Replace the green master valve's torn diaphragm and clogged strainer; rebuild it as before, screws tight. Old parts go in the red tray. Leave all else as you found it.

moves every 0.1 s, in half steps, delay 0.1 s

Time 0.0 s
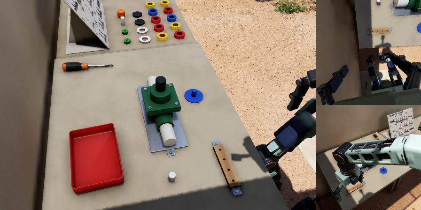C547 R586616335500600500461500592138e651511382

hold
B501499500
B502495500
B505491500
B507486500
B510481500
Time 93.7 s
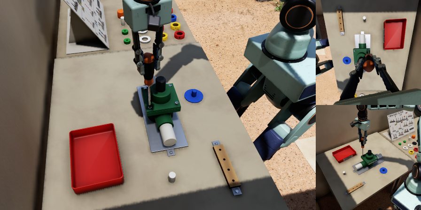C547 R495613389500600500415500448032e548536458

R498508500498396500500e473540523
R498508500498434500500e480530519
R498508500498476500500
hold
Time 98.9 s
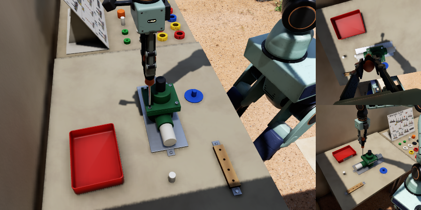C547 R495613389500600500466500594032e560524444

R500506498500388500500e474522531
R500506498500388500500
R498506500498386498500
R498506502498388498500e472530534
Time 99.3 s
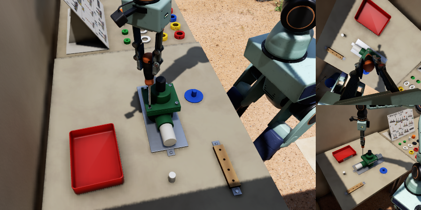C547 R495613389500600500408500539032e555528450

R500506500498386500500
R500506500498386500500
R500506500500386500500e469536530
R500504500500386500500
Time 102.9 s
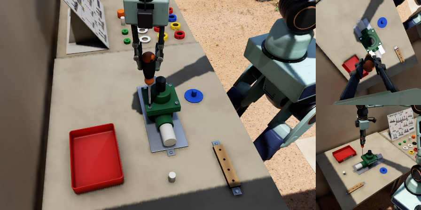C547 R495611389500600500598500480032e567519433

R500500500500566500500
R500500500500524500500
hold
hold
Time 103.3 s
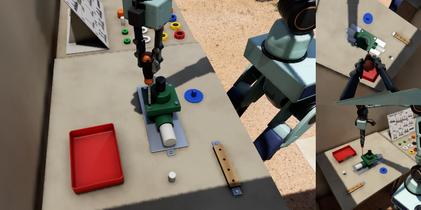C547 R495611389500600500582500443032e568519432

R500508500
R498516500500492500500
R498514502500454500500
R500508502500412500500
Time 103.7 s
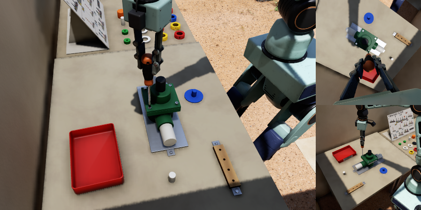C547 R495613389500600500586500449032e568519432

R500506502500392500500
R498506500500386500500e487506522
R498506500500388500500
R498506502500388500500
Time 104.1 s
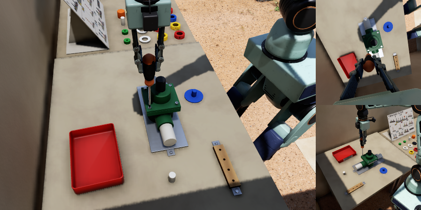C547 R495613389500600500597500524032e566520435

R498506502500386500500e487508524
R498506500500386500500
R498506500500386500500
R498506500500386500500e483512528
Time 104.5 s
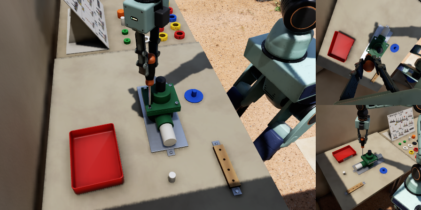C547 R495613389500600500547500588032e563522439

R498506500498388500500
R498506500498388500500
R498504500498386500500e480516531
R498504498500386500500
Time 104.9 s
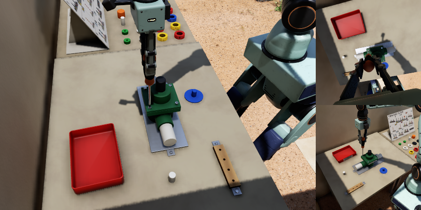C547 R495613389500600500476500597032e560524444

R498504500498388500500e476522531
R498504500498388500500
R498504500498386500500e472528534
R498504500500386500500
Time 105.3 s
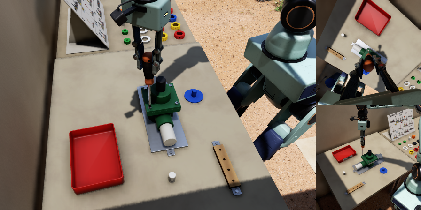C547 R495613389500600500412500547032e555528451

R498504500498388500500e472532532
R500504500498386500500
R500504500498388502500e471536528
R500504498498386502500
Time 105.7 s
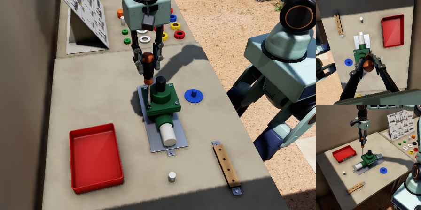C547 R495613389500600500410500457032e549535457

R498504500498388500500
R498504500498396500500e472538521
R498504500498434500500
R498504500498476500500
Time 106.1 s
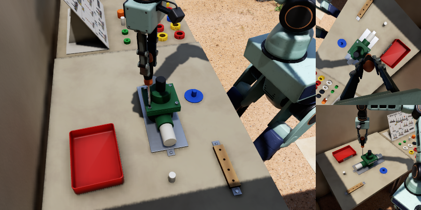C547 R495613389500600501465501406032e544542461

hold
hold
R500494498
R500486498500506500500
R500486500500546500500
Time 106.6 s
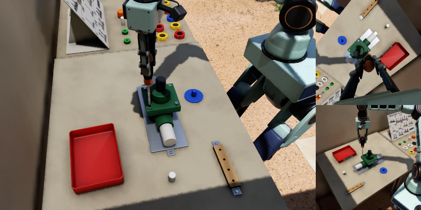C547 R495613389500600500470500405032e543544462

R500494500500588500500
R500500500500608500500e526466483
R500500500500610500500
R498500500500612500500
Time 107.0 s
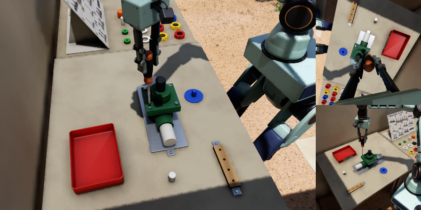C547 R495611389500600500425500434032e547538459

R500498500500612500500e527468477
R500498500500612500500
R500500502500610500500
R500500502500612500500e525476473
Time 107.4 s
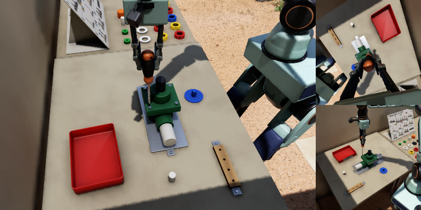C547 R494611389500600499401500511032e553531454

R500500502502610500500
R500500500500610500500
R500498500500610500500e521482473
R500498502500612500500
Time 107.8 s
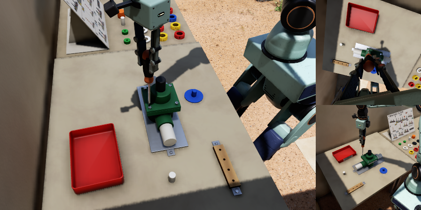C547 R494611389500600500433500574032e559525447

R500500500500612500500
R502500500500612500500e515488476
R502498500500610500500
R500500502500612500500
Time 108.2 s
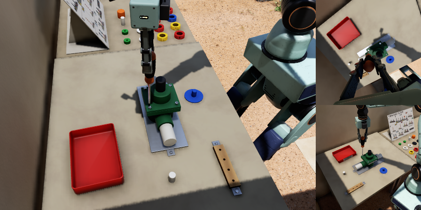C547 R495611389499600500521500598032e563522442

R502500500500610500500
R502500500500610500500e510494483
R500498500500610500500
R500500500500612500500
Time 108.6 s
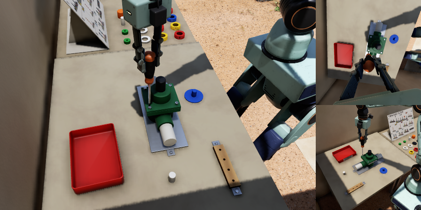C547 R495611389499600500581501559032e566520437

R500500498500612500500
R502500498502612500500
R500500500502602500500e505498487
R500498500500564500500
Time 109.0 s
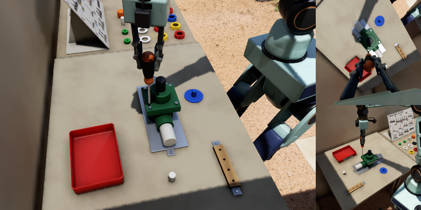C547 R495611389500600500598500480032e568519432

R500498502500524500500
R500500500
R500500498500500500500
R500502500
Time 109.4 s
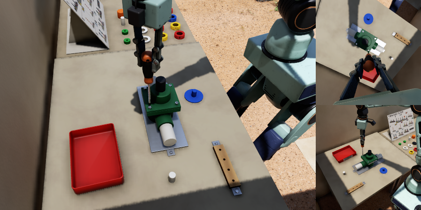C547 R495611389500600500583500444032e568519432

R500510500
R500518500500494500500
R500514500500456500500
R500510502498412500500
